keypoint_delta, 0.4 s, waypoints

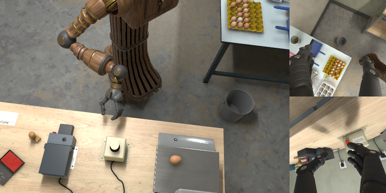R -112 1349 515, -22 59 -78, 89 -21 -41, 52, tips 0 -35 145, 23 34 147, 0 34 147, -23 34 147. L 879 939 1199, 20 90 -39, -95 8 -31, 126, tips 0 76 145, 23 -74 147, 0 -74 147, -23 -74 147. Camera 2321, 5 91 42, 100 -6 0

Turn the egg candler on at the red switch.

done
